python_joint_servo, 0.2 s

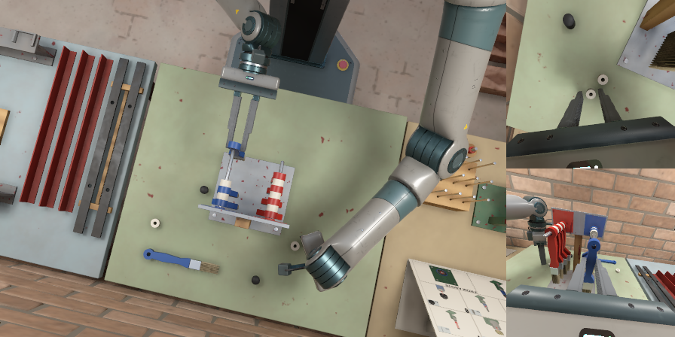R joints -18 12 -43 137 -55 -59 46, 447 -93 200, 97 -1 -26, -1 -100 0, 22. L joints 44 15 -46 72 39 -96 -24, 665 148 23, 0 0 -100, -86 -50 0, 38. Torso joints 846. Base. Camera 594 -15 1166, -10 -3 -99, -22 98 -1
right.servo_j([-0.308, 0.215, -0.756, 2.393, -0.959, -1.023, 0.809])
right.gripper.move(0.022)
left.servo_j([0.761, 0.261, -0.803, 1.252, 0.677, -1.679, -0.421])
left.gripper.move(0.038)
torso.move(0.846)
base.move(0.000, 0.000, 0.000)

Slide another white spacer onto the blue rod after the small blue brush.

right.servo_j([-0.291, 0.213, -0.748, 2.387, -0.939, -1.027, 0.801])
right.gripper.move(0.000)
left.servo_j([0.755, 0.257, -0.806, 1.235, 0.671, -1.661, -0.426])
